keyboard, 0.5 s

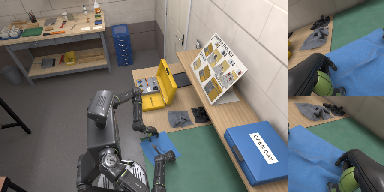R 99 1382 643, -12 97 19, 86 1 51, 31, tips 16 16 124, 15 80 125, 7 43 73, -10 40 65, -21 39 59. L 4 1382 809, 11 97 -20, -87 0 -50, 33, tips 15 -13 125, 16 -77 125, 6 -44 73, -10 -40 65, -22 -39 58. Base. Camera 1397, -4 73 68, 100 6 0

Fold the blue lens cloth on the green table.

R> d5 f1 w3 x24 thumb 0 10 -2 index 0 -11 -2 middle 0 0 -1 ring 0 0 -1 little 0 1 0 L> d5 w2 x26 thumb -1 -9 -1 index 0 10 -1 middle 0 0 -2 ring 0 0 -2 little 0 0 -2
